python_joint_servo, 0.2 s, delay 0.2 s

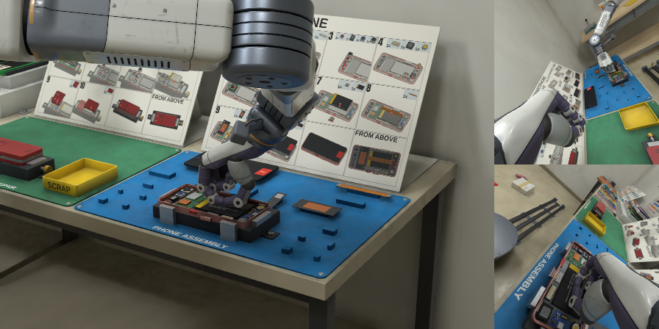R joints 74 72 -103 86 130 -51 -86, 474 -377 23, 1 1 -100, 23 97 1, 0, tips 18 40 105, 20 50 106, 6 44 66, -10 41 59, -22 41 54. L joints 79 8 -47 41 -86 86 121, 674 10 266, -5 -20 -98, -3 98 -20, 0, tips 14 -39 123, 21 -48 125, 4 -49 124, -12 -51 122, -28 -53 110. Torso joints 726. Base. Camera -652 -806 561, 88 31 -36, 32 -95 -1
right.servo_j([1.298, 1.256, -1.791, 1.507, 2.265, -0.886, -1.495])
right.gripper.move(0.000)
right.move_thumb(0.018, 0.040, 0.105)
right.move_index(0.020, 0.050, 0.106)
right.move_middle(0.006, 0.044, 0.066)
right.move_ring(-0.010, 0.041, 0.059)
right.move_little(-0.022, 0.041, 0.054)
left.servo_j([1.384, 0.135, -0.815, 0.714, -1.493, 1.505, 2.105])
left.gripper.move(0.000)
left.move_thumb(0.014, -0.039, 0.123)
left.move_index(0.021, -0.048, 0.125)
left.move_middle(0.004, -0.049, 0.124)
left.move_ring(-0.012, -0.051, 0.122)
left.move_little(-0.028, -0.053, 0.110)
torso.move(0.726)
base.move(0.000, 0.000, 0.000)

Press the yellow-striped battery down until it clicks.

right.servo_j([1.312, 1.272, -1.786, 1.532, 2.241, -0.899, -1.468])
right.move_thumb(0.018, 0.044, 0.104)
right.move_index(0.020, 0.047, 0.105)
right.move_middle(0.006, 0.044, 0.064)
right.move_ring(-0.010, 0.043, 0.057)
right.move_little(-0.022, 0.042, 0.052)
left.servo_j([1.384, 0.138, -0.815, 0.721, -1.492, 1.506, 2.109])
left.move_thumb(0.014, -0.042, 0.122)
left.move_index(0.022, -0.050, 0.125)
left.move_little(-0.028, -0.052, 0.110)
